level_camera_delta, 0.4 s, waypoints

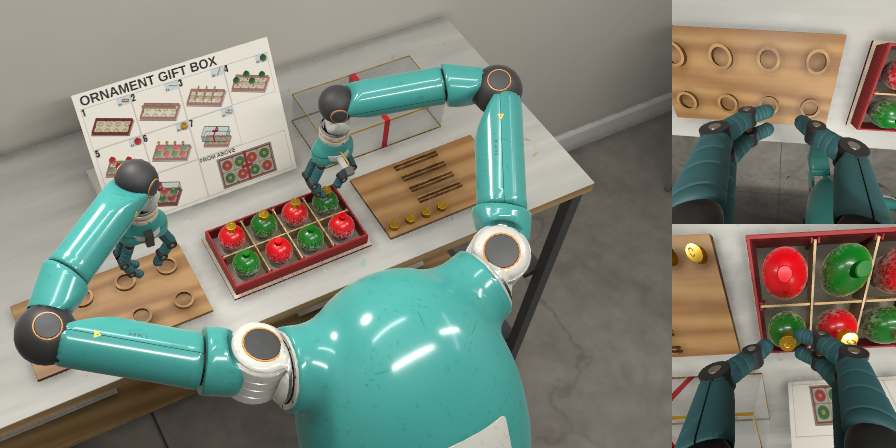R 60 1453 1243, -2 100 -1, -88 -2 -47, 23, tips 0 -21 146, 12 20 146, -12 20 147. L -280 1410 1001, -4 100 -1, 88 4 47, 23, tips 0 21 145, 12 -19 146, -12 -19 147. Base. Camera 1543, 4 79 62, 100 -5 0

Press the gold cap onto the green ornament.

R512494506500500500501t500500500i500499500m500499500 L500500500t500500500i500500500m500500500 B500500500
